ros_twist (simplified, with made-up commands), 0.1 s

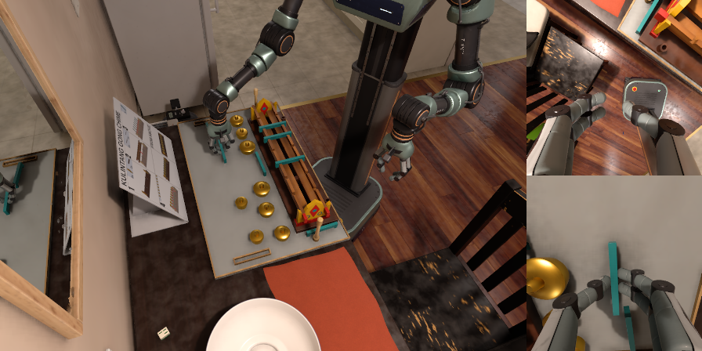R 514 -286 787, 0 0 -100, 86 -52 0, 8, tips 0 -13 146, 12 12 147, -12 12 147. L 341 300 967, 0 4 -100, 0 -100 -4, 23, tips 0 20 146, 12 -19 146, -12 -19 147. Base. Camera 1115 486 1800, -47 -43 -77, -67 74 0

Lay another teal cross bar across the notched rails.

right_twist: {linear: {x: 0.003, y: -0.005, z: 0.027}, angular: {x: 0.00, y: 0.00, z: 0.00}}
right_gripper: {position: 0.000}
right_thumb: {thumb_x: 0.000, thumb_y: 0.053, thumb_z: -0.027}
right_index: {index_x: 0.000, index_y: -0.038, index_z: -0.019}
right_middle: {middle_x: 0.000, middle_y: -0.036, middle_z: -0.018}
left_twist: {linear: {x: 0.000, y: 0.000, z: 0.000}, angular: {x: 0.00, y: 0.00, z: 0.00}}
left_gripper: {position: 0.023}
left_thumb: {thumb_x: 0.000, thumb_y: 0.000, thumb_z: 0.000}
left_index: {index_x: 0.000, index_y: 0.000, index_z: 0.000}
left_middle: {middle_x: 0.000, middle_y: 0.000, middle_z: 0.000}
cmd_vel: {linear: {x: 0.000, y: 0.000}, angular: {z: 0.00}}
